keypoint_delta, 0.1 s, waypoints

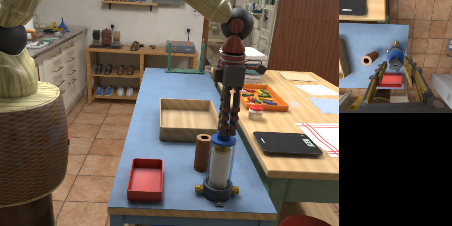R 179 354 817, 1 100 0, 8 0 -100, 54. Base. Camera 597, 2 37 93, 100 -5 0

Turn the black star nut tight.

R501499500498501504498501495 B500499500
